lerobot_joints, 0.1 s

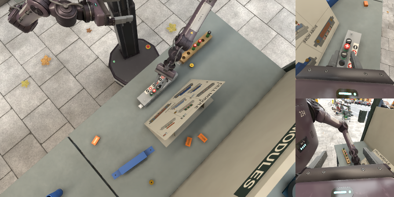R joints 0 61 31 144 -63 43 -111, 306 -104 1369, 3 95 -32, 99 3 16, 110. L joints 57 31 -104 83 -8 -10 -114, 515 -30 916, 39 -62 -69, -85 -53 0, 34. Torso joints 913. Base. Camera 808 -241 1976, -23 11 -97, 43 90 0
{"right_j1.pos": 0.5, "right_j2.pos": 60.6, "right_j3.pos": 30.8, "right_j4.pos": 144.2, "right_j5.pos": -63.3, "right_j6.pos": 42.9, "right_j7.pos": -111.4, "right_grip.pos": 100, "left_j1.pos": 56.9, "left_j2.pos": 30.8, "left_j3.pos": -103.6, "left_j4.pos": 83.4, "left_j5.pos": -8.3, "left_j6.pos": -9.9, "left_j7.pos": -114.4, "left_grip.pos": 31, "t1.pos": 913.0, "forward.pos": 0.0, "left.pos": 0.0, "turn_left.pos": 0.0}

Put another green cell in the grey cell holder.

{"right_j1.pos": 0.5, "right_j2.pos": 60.7, "right_j3.pos": 30.8, "right_j4.pos": 144.3, "right_j5.pos": -63.3, "right_j6.pos": 42.9, "right_j7.pos": -111.3, "right_grip.pos": 100, "left_j1.pos": 57.9, "left_j2.pos": 37.5, "left_j3.pos": -102.7, "left_j4.pos": 92.8, "left_j5.pos": -8.7, "left_j6.pos": -15.0, "left_j7.pos": -112.7, "left_grip.pos": 31, "t1.pos": 912.9, "forward.pos": 0.0, "left.pos": -0.2, "turn_left.pos": 0.0}
